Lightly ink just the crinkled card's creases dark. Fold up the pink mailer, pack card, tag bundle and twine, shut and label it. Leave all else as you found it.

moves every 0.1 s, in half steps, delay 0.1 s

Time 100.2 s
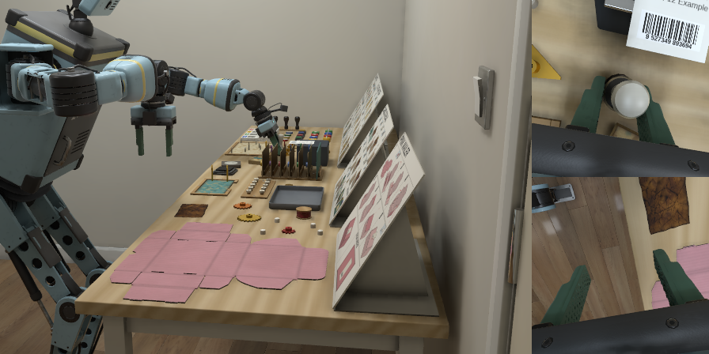C514 R428590681500600500599500486066e397540612 L519625850546588493485500401032e419560865

L500512500
L500504500
hold
hold
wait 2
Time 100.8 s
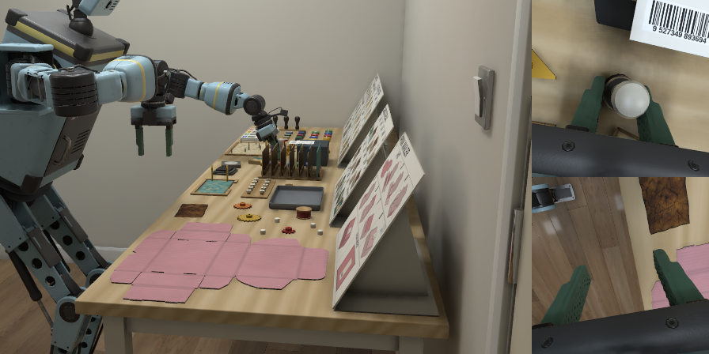C514 R428590681500600500599501486066e397540612 L519628850546588493485500401032e420562864

L498500499
hold
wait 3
L500502500500500500528
hold
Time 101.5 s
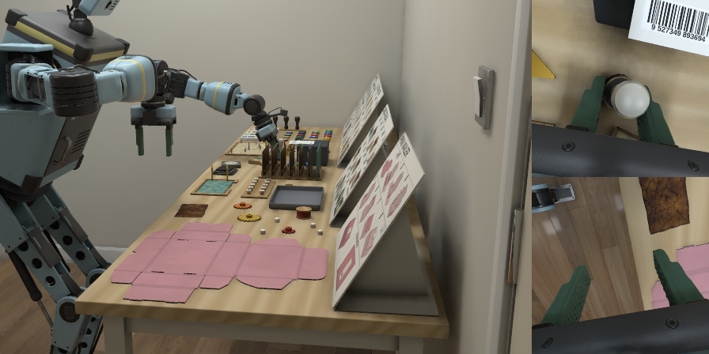C514 R428590681500600500599501486066e397540612 L519628850546588493485500401032e419562864

hold
hold
hold
hold
L497496500
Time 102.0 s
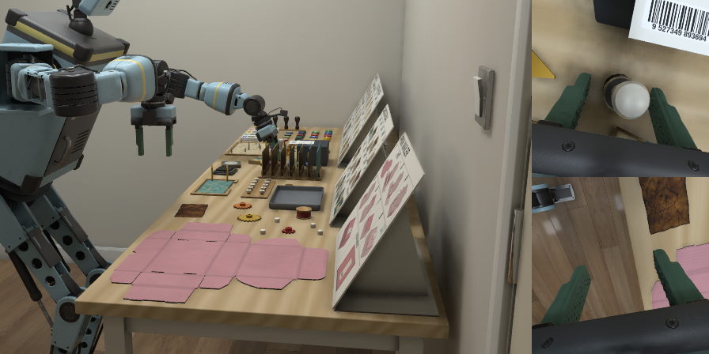C514 R428590681500600500599501486066e397540612 L519628850546588493485500401060e419562864

L485472503
L469442506
L460420509
L457414506
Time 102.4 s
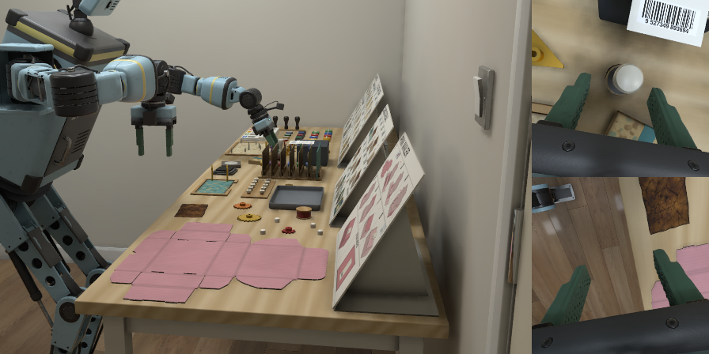C514 R428590681499600500599501486066e397540612 L514620851546588493485500401060e416559868

L452416500
L446424490502504501500
L441440468506520505500
L434460445511540509500
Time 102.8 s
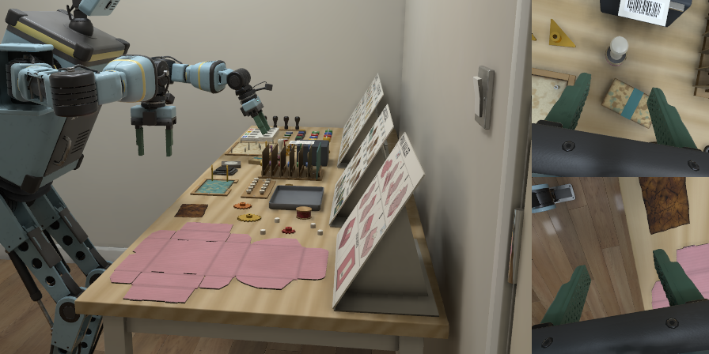C514 R428590681499600500599501486066e397541612 L503603850546588493482502402060e406551876

L431478426514550511500
L430486418514550511500e497486503
L428488417514550511500
L427488415514552511500
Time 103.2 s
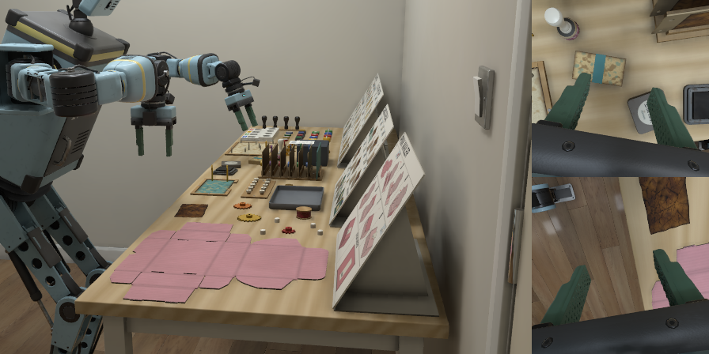C514 R428590681499600500599501486066e397541612 L486598831534593487445509417060e403547879

L427488415514552511500
L427488415513552513500
L427488415514552514500
L428488417516552513500
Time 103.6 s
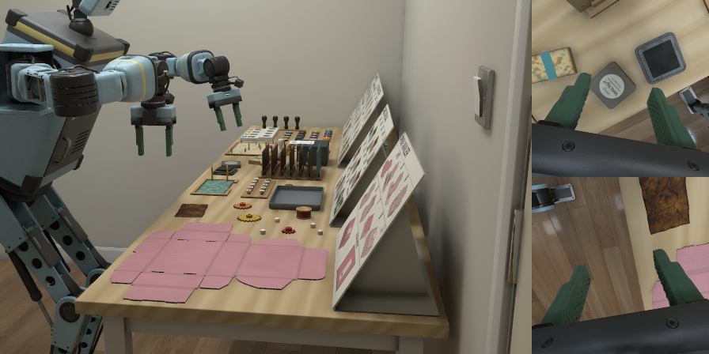C514 R428590681499600500599501486066e397541612 L472595815522597487420510441060e406547877

L428488417514550511500
L427488418514550511500e553500463
L427486418514550511500
L427486421514550511500
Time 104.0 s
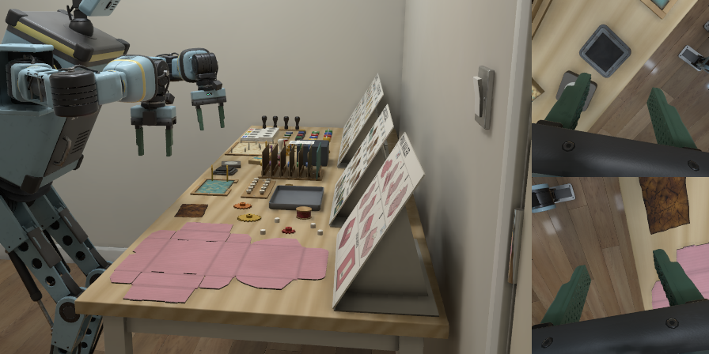C514 R428590681499600500599501486066e397541612 L457593797510599491403508477060e416548871

L427488421514550511500
L435490427514546511500
L460492455508530506500
hold
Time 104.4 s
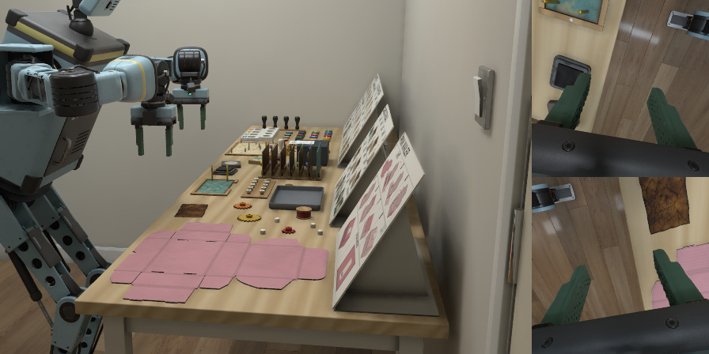C514 R428590681499600500599501486066e397541612 L442590781500600500401500512060e430549857

hold
hold
hold
hold
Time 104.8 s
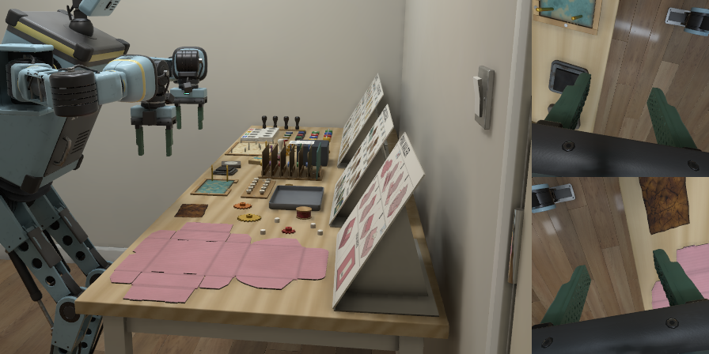C514 R428590682500600500599500486066e397541612 L442590780500600500401500514060e432549855

B500499500
B500497500
B501495500
L500500497 B502492500
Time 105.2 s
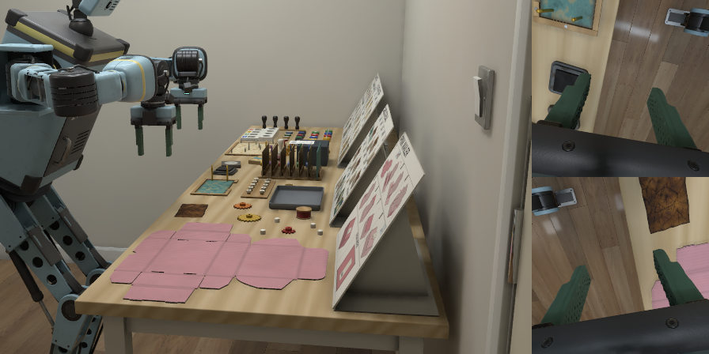C514 R428590681500600500599500486066e397541611 L442590780500600500401500514060e431549854

B502489500
B502486500
B503484500
B504482499
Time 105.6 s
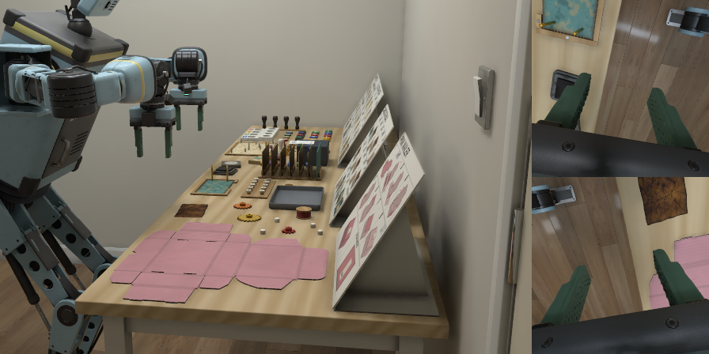C514 R428590675500600500599500486066e397541605 L442590773500600500401500514060e432549848

B504479499
B504477500
B505475500
B505472499
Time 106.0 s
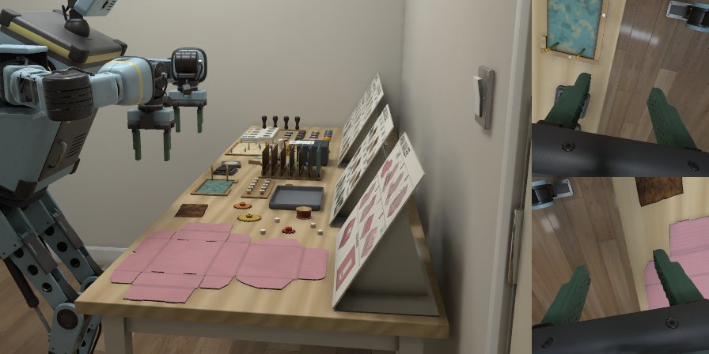C514 R429590664500600500599500486066e398541595 L443590763500600500401500514060e433549838

B505470499
B506469500
B507467500
B507466499
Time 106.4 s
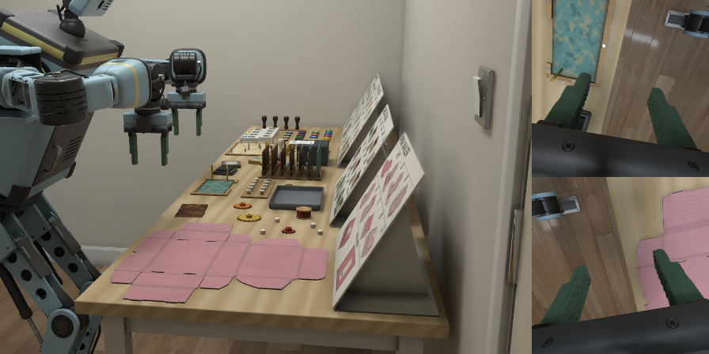C514 R429590652500600500599500486066e398541584 L443590751500600500401500514060e433549827

B506464499
B506463499
B507462500
B508462500
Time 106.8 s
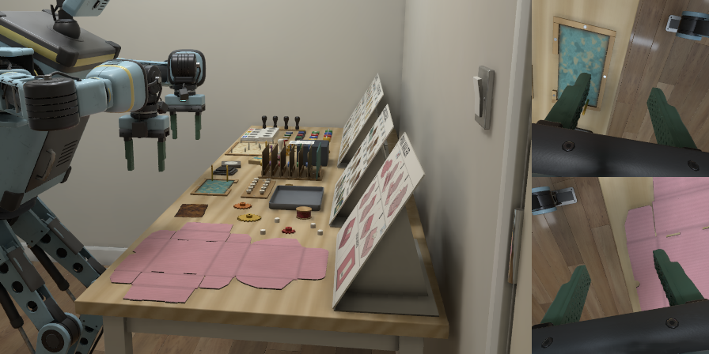C514 R430590634500600500599500485066e398541564 L444590732500600500401500514060e434549807

B507461499
B507461499
B507460499
B508460500
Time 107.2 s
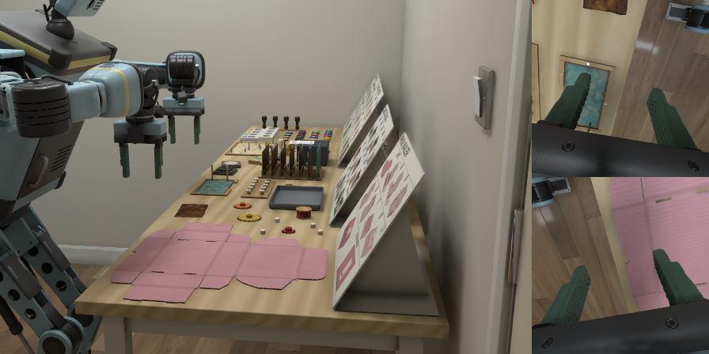C514 R430590616500600500599500485066e399541546 L445590715500600500401500514060e435549789

B508461500
B507461499
B507461499
B507462499
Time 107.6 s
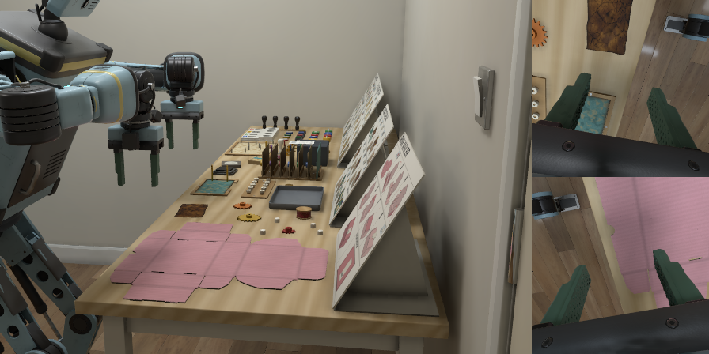C514 R431590600499600500599501485066e399541533 L446590699500600500401500515060e436549776

B507464499
B506465500
B506466500
B506467499
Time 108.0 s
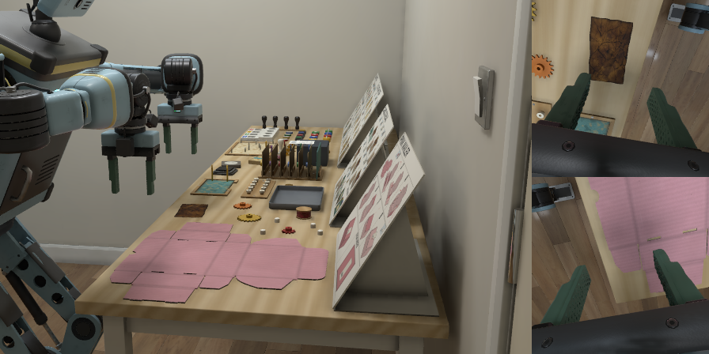C514 R432590582499600500599501485066e400541513 L446590681500600500401500515060e437549756

B506469499
B506471500
B505473500
B505475499
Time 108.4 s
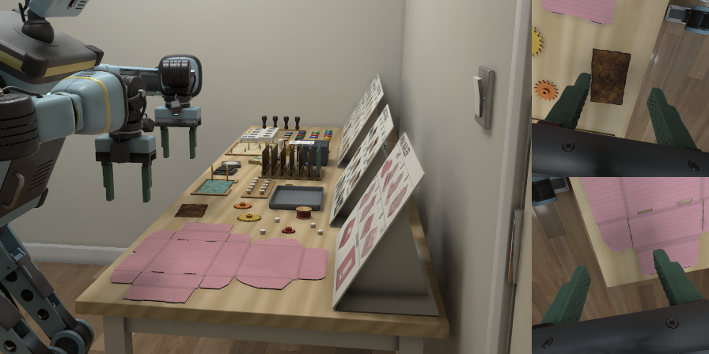C514 R432590570499600500599501485066e400541503 L447590669500600500401500515060e437549745

B504477499
B504479500
B503481500
B503484500
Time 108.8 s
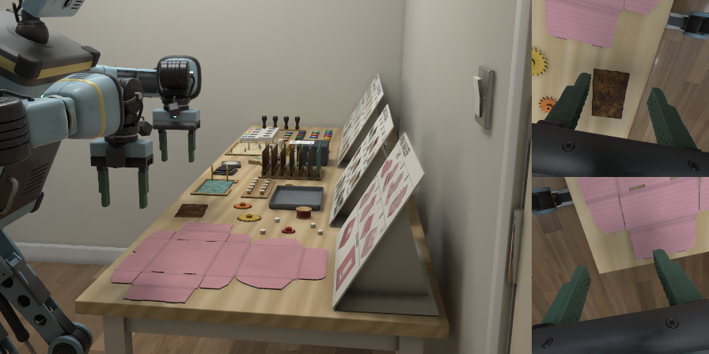C514 R432590560500600500599501485066e400541492 L447590659500600500401500515060e438549735

B503487500
B502490500
B501492500
B501495500
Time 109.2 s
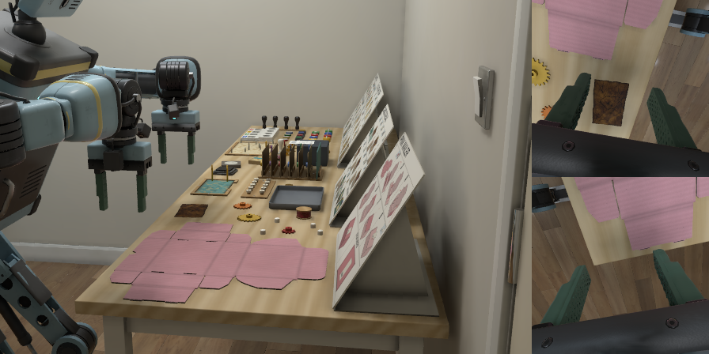C514 R432590555499600500599501485066e400541486 L447590653500600500401500515060e438549728

hold
hold
hold
hold
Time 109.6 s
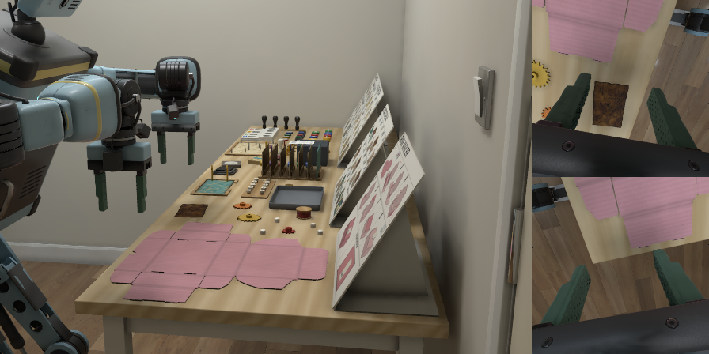C514 R432590554499600500599501485066e400541485 L447590653500600500401500515060e438549727

hold
hold
hold
R499524540500500497490 L523520462490500502540
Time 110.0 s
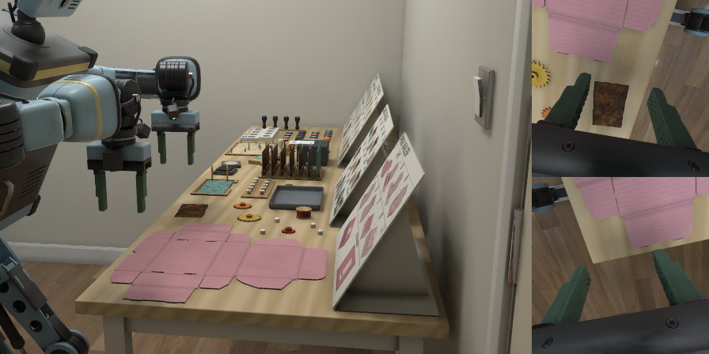C514 R432590554500600500599501485066e400541485 L447590653500600500401500515060e438549727

R495548580 L544540423482500503540
R495558596500500497500 L556550409478500502540
R496554594501500496500 L556548409476500504528
R492554593501500496500e562532576 L553546409476498504500
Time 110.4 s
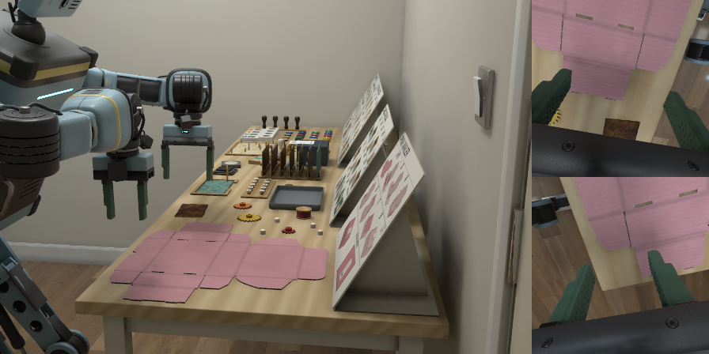C514 R432601573502600500599498484056e415548498 L458599635497599485401499515110e443557717

R491556591501500496500e557530582 L553544409476498501500
R494558585501500496500e545538578 L554546407476500501500
R495562570500500497500 L556546409475500503500
R497572542 L554544407476500504500
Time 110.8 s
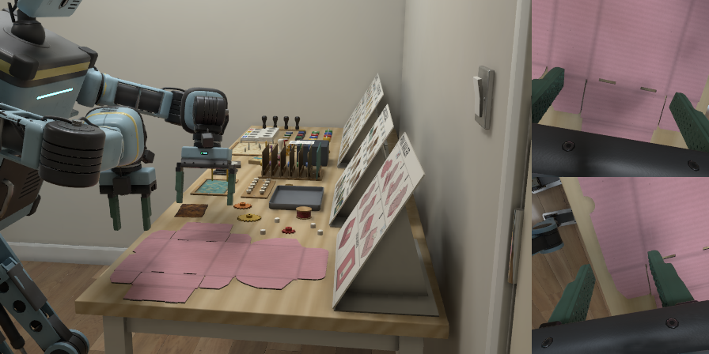C514 R430612589504600499599496484056e423553511 L469608618495595470401500515110e446563707

R497574516 L551546410478498502500
R497548503 L543550424482498501500
L534552442484500500500e498528455
L521554468490500500500e496524473
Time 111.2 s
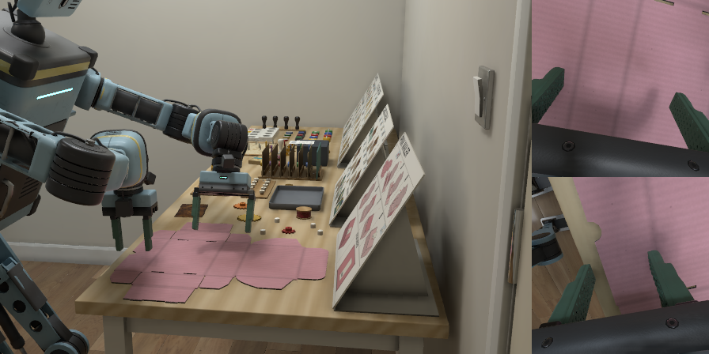C514 R430625593504600499599496484056e424562517 L479619601493590456401499514110e447571693

L509556489e492524488
L501544498
L500526500
L500512500
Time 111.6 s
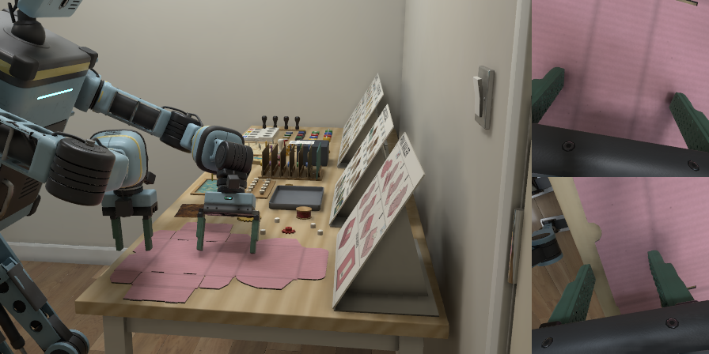C514 R430624593505600499599495484056e424562517 L481629598493588454401500514110e446576689

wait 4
R501500498
hold
hold
hold
